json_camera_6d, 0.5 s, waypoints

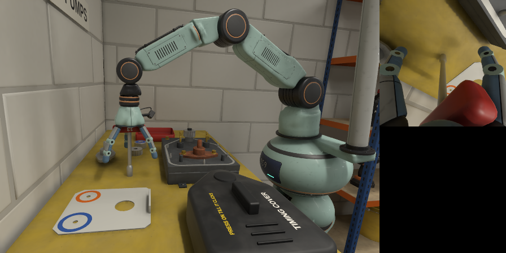R -193 82 682, -6 98 21, 37 21 -90, 142, tips 0 -82 146, 72 41 147, -71 41 147. Base. Camera 1161, 5 -98 -21
{"arm": {"position": [-0.193, 0.082, 0.682], "rotation": [0.926, -0.027, 0.376, 0.373, 0.212, -0.903], "gripper": 0.142, "thumb": [0.000, -0.082, 0.146], "index": [0.072, 0.041, 0.147], "middle": [-0.071, 0.041, 0.147]}, "base": [0.000, 0.000, 0.000]}

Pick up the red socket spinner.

{"arm": {"position": [-0.193, 0.083, 0.682], "rotation": [0.926, -0.028, 0.376, 0.373, 0.211, -0.903], "gripper": 0.104, "thumb": [0.000, -0.046, 0.154], "index": [0.047, 0.027, 0.154], "middle": [-0.046, 0.027, 0.153]}, "base": [0.000, 0.000, 0.000]}
